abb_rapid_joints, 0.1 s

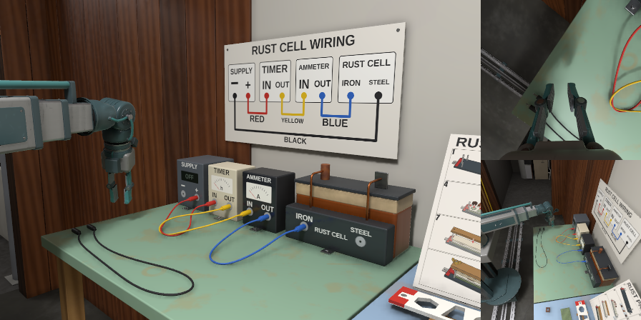R joints -19 91 52 52 10 -79 -20, 613 236 878, 14 23 -96, 63 -77 -9, 24. Torso joints 597. Camera 103 -687 1141, 71 68 -16, 69 -72 0
MoveAbsJ [-19.1,91.0,51.6,51.6,10.0,-79.2,-20.1], vmax, fine, tool0;
g_MoveTo 24.3;
Set_torso [597.2];

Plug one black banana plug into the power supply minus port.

MoveAbsJ [-21.1,90.0,35.3,35.3,12.6,-81.6,-29.7], vmax, fine, tool0;
